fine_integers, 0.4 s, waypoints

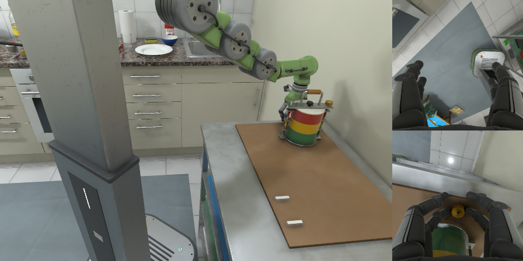R 625 -401 28, -1 0 -100, 80 -59 -1, 32, tips 19 -24 146, 18 24 147, -18 24 146, -18 -24 147. L 325 477 195, 0 0 -100, 0 -100 0, 126, tips 18 74 147, 18 -74 147, -18 -74 147, -18 74 147. Base. Camera -460 -579 629, 70 44 -56, 55 -83 3
62458,-40126,2805,-27979,-14131,61,3219,1862,-2386,14636,1842,2433,14651,-1842,2404,14635,-1842,-2390,14689,32496,47740,19534,-31404,7,25,12610,1842,7400,14657,1842,-7407,14654,-1842,-7408,14654,-1842,7407,14654,0,0,0

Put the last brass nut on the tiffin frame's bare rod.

62541,-40125,2748,-27988,-14130,36,2913,1862,-2186,14636,1842,2133,14651,-1842,2204,14635,-1842,-2089,14689,32504,47729,19538,-31403,9,9,12610,1842,7400,14658,1842,-7407,14654,-1842,-7408,14654,-1842,7407,14654,4,10,2
